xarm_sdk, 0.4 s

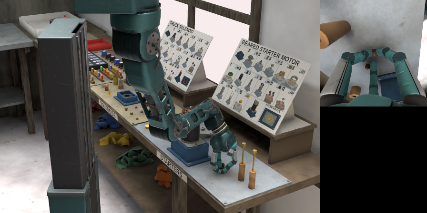R 365 319 18, 0 0 -100, -95 32 0, 20, tips 0 -12 153, 13 8 154, -24 14 152. Base. Camera 182 -1231 951, -3 92 -40, 100 3 0
arm.set_servo_cartesian([364.7, 319.2, 17.7, -180.0, 0.3, -108.9])
arm.set_gripper_position(114)
arm.move_thumb(0.0, -11.9, 152.7)
arm.move_index(13.3, 7.7, 153.8)
arm.move_middle(-23.7, 13.7, 152.2)
base.move(0.0, 0.0, 0.0)

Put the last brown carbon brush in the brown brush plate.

arm.set_servo_cartesian([364.6, 319.4, 41.9, -180.1, -0.1, -104.7])
arm.set_gripper_position(31)
arm.move_thumb(0.0, -5.4, 149.9)
arm.move_index(4.6, 2.6, 149.7)
arm.move_middle(-24.1, 14.0, 152.2)
